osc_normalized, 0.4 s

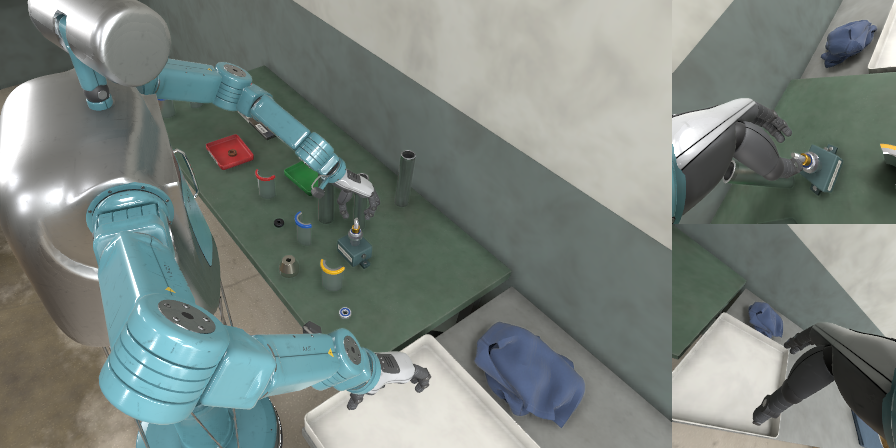R 346 -450 1135, 0 0 -100, 100 0 0, 96, tips 15 -12 123, 21 106 124, 4 106 125. L 513 68 1020, 1 0 -100, -97 25 0, 39, tips 15 -19 124, 24 -73 126, 7 -73 125. Base. Camera 102 -810 1974, 26 65 -72, 93 -35 2

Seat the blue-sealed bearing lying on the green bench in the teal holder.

[0.000, 0.000, 0.000, 0.000, 0.000, 0.000, -1.00, 0.000, 0.000, 0.000, 0.000, 0.000, 0.000, 0.000, 0.000, 0.000, -0.228, -0.409, -0.064, 0.000, 0.000, 0.000, 0.13, 0.000, 0.000, 0.000, 0.000, 0.000, 0.000, 0.000, -0.006, 0.000, 0.000, 0.000, 0.000]
